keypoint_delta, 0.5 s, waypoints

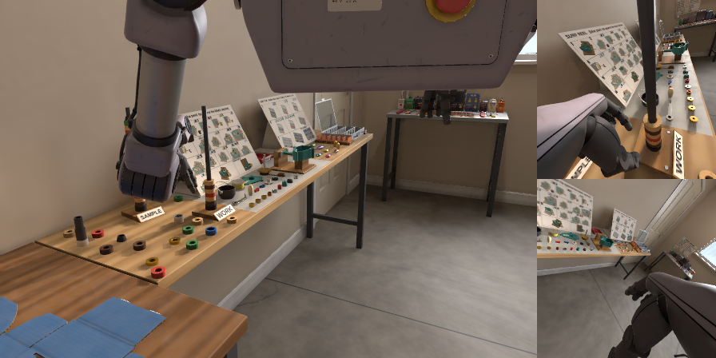R 409 140 934, 0 100 0, 0 0 100, 96, tips 15 -12 123, 26 105 124, 5 106 125, -16 106 122, -40 102 103. L -233 351 1064, 37 93 4, 21 -4 -98, 21, tips 15 -21 124, 23 -71 126, 5 -44 69, -12 -41 61, -27 -38 55. Base. Camera 445, -1 30 95, 100 2 0

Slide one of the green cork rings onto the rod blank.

R500500500500500499500500499 L490525402507499498487501523t500510500i501490500m500501505r500501504l500501503 B500500500
